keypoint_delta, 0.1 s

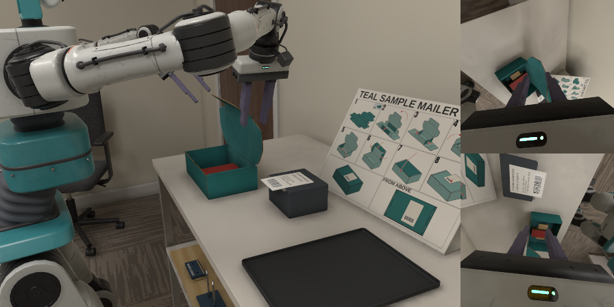R 48 238 948, -13 95 28, -93 -3 -36, 44. L -109 218 1252, 62 75 -22, 78 -59 21, 44. Base. Camera 462, -2 33 95, 100 5 0

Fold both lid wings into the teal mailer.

R500500500499500500499500500 L523489505476529501466511495 B500500500
